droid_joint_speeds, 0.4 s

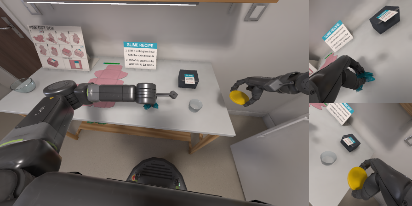R joints 34 65 -10 119 68 -83 17, 448 -342 962, 0 0 -100, 97 26 0, 73, tips 15 6 124, 24 93 125, 6 93 125, -10 43 56, -22 42 51. L joints 75 30 -84 121 37 -97 91, 441 65 862, 0 0 -100, -99 -11 0, 6, tips 14 -34 125, 24 -55 126, 7 -56 126, -10 -40 65, -22 -39 58. Torso joints 253. Base. Head 7 50. Camera 105 8 1332, 58 8 -81, 12 -99 -1

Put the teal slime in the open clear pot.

[0.00, 0.00, 0.00, 0.00, 0.00, 0.00, 0.00, 0.40, 0.000, 0.000, 0.000, 0.000, 0.000, 0.000, 0.000, 0.000, 0.000, 0.000, 0.000, 0.000, 0.000, 0.000, 0.000, 0.20, -0.28, 0.08, -0.17, 0.21, 0.02, -0.21, 0.98, 0.000, 0.000, 0.000, 0.000, 0.000, 0.000, 0.000, 0.000, 0.000, 0.000, 0.000, 0.000, 0.000, 0.000, 0.000, 0.000, 0.000, 0.000, 0.000, 0.00, 0.00]
